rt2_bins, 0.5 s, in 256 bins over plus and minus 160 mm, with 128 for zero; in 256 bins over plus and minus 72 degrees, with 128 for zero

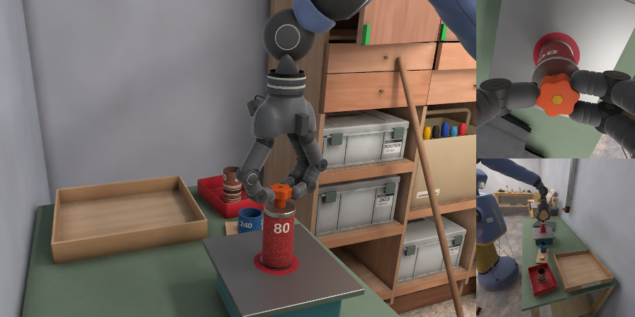R 700 1 1037, 0 0 -100, -79 -62 0, 25, tips 0 -25 158, 15 22 159, -15 23 159. Camera 727 656 1338, 7 -94 -34, -100 -8 2

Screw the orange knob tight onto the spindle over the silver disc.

0 128 128 128 128 128 33 238 128 128 129 128 128 128 128 128 128
